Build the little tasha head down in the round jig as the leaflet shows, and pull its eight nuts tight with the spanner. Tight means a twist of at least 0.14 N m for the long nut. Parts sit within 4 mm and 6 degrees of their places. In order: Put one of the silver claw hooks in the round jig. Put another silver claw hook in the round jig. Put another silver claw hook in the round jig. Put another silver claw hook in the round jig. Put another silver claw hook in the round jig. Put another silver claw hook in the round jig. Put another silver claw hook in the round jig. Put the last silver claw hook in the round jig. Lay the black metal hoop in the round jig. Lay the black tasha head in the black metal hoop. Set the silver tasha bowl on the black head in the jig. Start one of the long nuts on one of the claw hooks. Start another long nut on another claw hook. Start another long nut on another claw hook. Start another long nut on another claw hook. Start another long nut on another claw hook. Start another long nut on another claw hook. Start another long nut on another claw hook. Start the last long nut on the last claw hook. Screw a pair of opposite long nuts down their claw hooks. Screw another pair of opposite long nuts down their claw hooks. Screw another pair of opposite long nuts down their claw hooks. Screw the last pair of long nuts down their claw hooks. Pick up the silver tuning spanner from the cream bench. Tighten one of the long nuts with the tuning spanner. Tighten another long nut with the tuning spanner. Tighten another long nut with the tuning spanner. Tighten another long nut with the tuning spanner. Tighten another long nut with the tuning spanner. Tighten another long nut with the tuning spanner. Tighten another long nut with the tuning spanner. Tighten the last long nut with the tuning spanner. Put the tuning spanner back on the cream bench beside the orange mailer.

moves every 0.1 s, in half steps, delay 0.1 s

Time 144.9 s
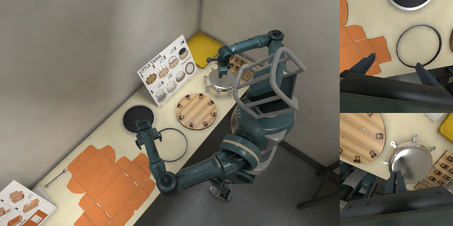C561 R556801474500600500491500600005e628747499 L450805367500600499592500538110e479743298

R468502421500424500500e428508507
R468502421500424500500e421508503
R471500421498422499500
R471500421497424501500
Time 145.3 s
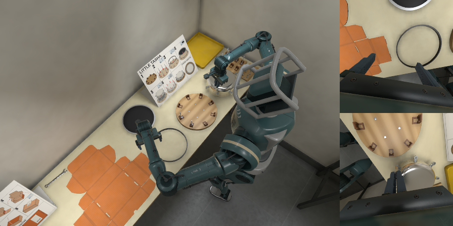C561 R549801457500600500437499578005e611750500 L450805367500600500592500538110e479743298

R468500421499424502500
R468502421500422500500
R468502421500422500500
R468500421499424502500
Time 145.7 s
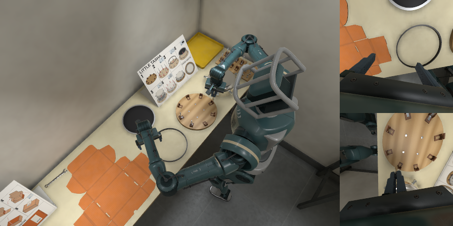C561 R543801439500600500404500529005e591752496 L451805367500600499592500538110e479743298

R470500422499424502500e414498460
R471504421500424500500e416496456
R471514424500426500500
R475526433499434502500
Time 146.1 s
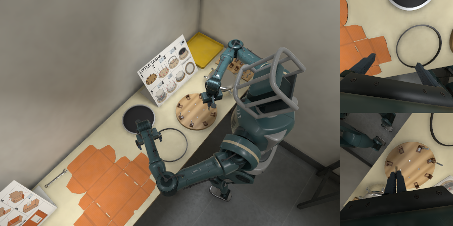C561 R536802421500600500405500470005e572753488 L451805367500600499592500538110e479743298

R484548456497456501500
R492566480497478501500
R499560494
R501542498
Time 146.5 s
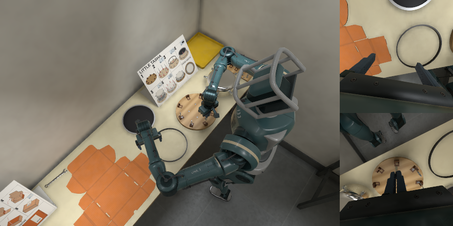C561 R532812411500600499421499438005e563758480 L450805367500600500592500538110e479743298

R500520500
R499506502
hold
hold
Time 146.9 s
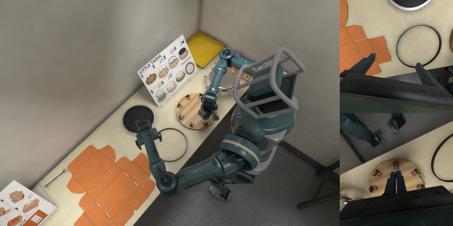C561 R532818411499600499421499438005e564761480 L450805367500600500592500538110e479743298

R500514500501502498500
R501530498
R501536498
R500530500
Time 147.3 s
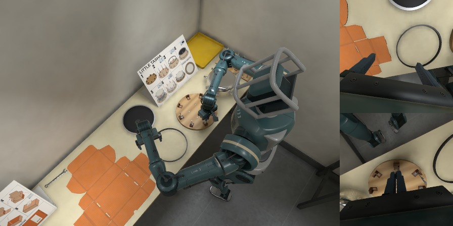C561 R532821411500600499421500439005e564763479 L450805367500600500592500538110e479743298

R500518500
hold
hold
R500500500500500500515
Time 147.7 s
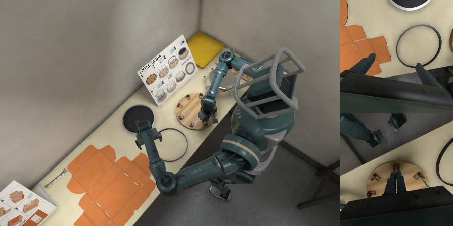C561 R532825411500600499421500439005e565765479 L450805367500600500592500538110e479743298

hold
hold
hold
hold
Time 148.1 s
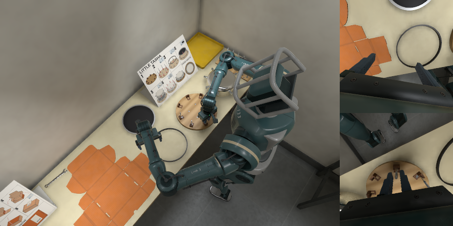C561 R532825411500600499421500439020e565765479 L450805367500600500592500538110e479743298

hold
R500476500
R502454504500504500500
R507450529500524500500
R516456559500546500500
